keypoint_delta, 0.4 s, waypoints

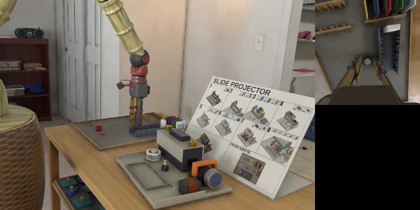R -70 402 1264, -1 100 0, 43 0 -90, 35. Base. Camera 435, 1 24 97, 100 -5 0

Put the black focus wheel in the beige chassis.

R499499499516499468485499532 B500500500
